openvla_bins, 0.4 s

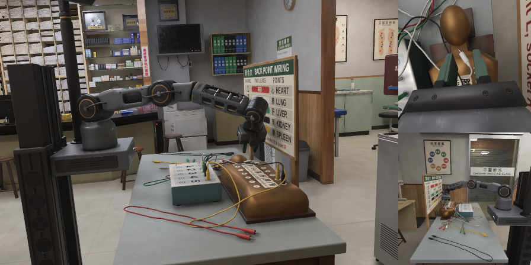R 190 56 1173, -2 70 72, 99 -9 11, 30. Base. Camera 390, -6 -98 -16

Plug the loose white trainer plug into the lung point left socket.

128 135 132 121 120 129 82 128 128 128
